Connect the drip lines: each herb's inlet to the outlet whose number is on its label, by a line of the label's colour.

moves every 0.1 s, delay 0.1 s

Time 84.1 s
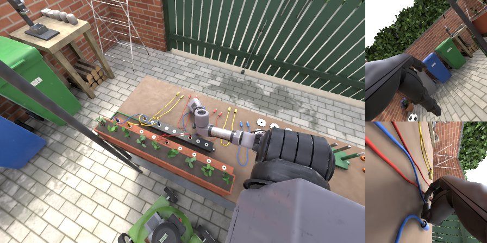C560 R524694391539574555429486569000t516538609i522555610m505543574r489540566l473538560e587640303 L407660192450583524566554448096t515512623i526395624m505394625r484394622l460398603e515640125 E437560

R497484498499500500500t501511494i499490494
R484469496495500503500t501508496i499493496m500500497r500500497l500500497
R470459492489500506500t502505498i500496497m500500497r500500497
R458457488482499509500i500495497m500500497r500500497l500500498
R449460483476499512500m500500497r500500497l500500498
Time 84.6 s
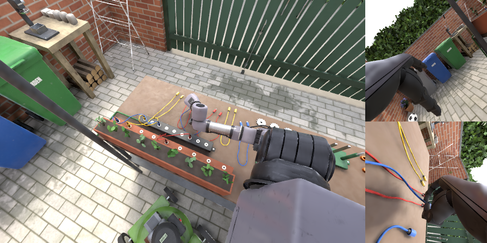C560 R515681388534582546430489570000t514540608i521554610m505543569r489540561l473538555e588637308 L407660192450583524566554448096t515512623i526395624m505394625r484394622l460398603e515639125 E437560

R445465481472499514500t502506498m500500497r500501497l500501498
R444470480471499515500t502507497i499493496m500500497r500501497l500501498
R446476480470499515500t502508496i499492495m500500497l500501498
R449481480470499515500t502509496i499491495r500501498
R453484481470499516500t502510495i499490494m500501498l500501499
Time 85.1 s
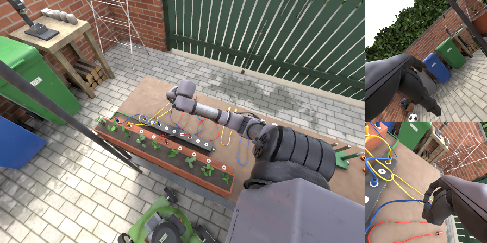C560 R486665376510600500429507570000t514540608i521554610m505544565r488541557l473539552e572634322 L407660192450583524566554448096t515512623i526395624m505394625r484394622l460398603e515640125 E437560

R457488481470499516500r500501499l500501499
R461493482470499515500m500501499r500501499l500501499
R464497483471500515500
R467503483471500516500t503510495
R471509483470500516500
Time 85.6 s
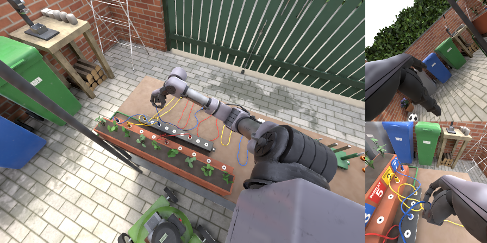C560 R466660365487588454424521561000t514540608i521554610m505545563r488543556l472540551e559631329 L407660192450583524566554448096t515512623i526395624m505394625r484394622l460398603e516640125 E437560

R477519485470500515500
R482527488473500514500
R489534492482501510500
R496533496492501505500
R500525499497501501500
